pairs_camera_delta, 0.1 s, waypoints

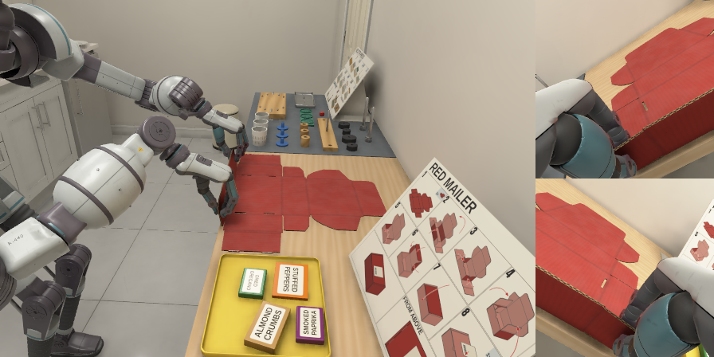R -124 76 1019, 12 88 46, 99 -8 -10, 0, tips 22 49 153, 29 67 154, 6 66 155. L -114 -76 1304, 13 88 46, -99 12 6, 0, tips 22 -50 153, 30 -67 154, 6 -67 155. Base. Camera 1460, 3 -88 -47

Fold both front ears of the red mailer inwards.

R: position x=+13 y=-1 z=+1 rotation rx=-1.0 ry=-10.9 rz=-4.0 thumb thumb_x=+2 thumb_y=+23 thumb_z=-9 index index_x=+0 index_y=-13 index_z=-5 middle middle_x=+1 middle_y=-8 middle_z=-3 | L: position x=+11 y=+0 z=-2 rotation rx=+1.2 ry=+9.7 rz=+7.4 thumb thumb_x=+3 thumb_y=-24 thumb_z=-10 index index_x=-1 index_y=+15 index_z=-6 middle middle_x=+0 middle_y=+8 middle_z=-4 | base forward=+0 left=+0 turn_left=+0.0
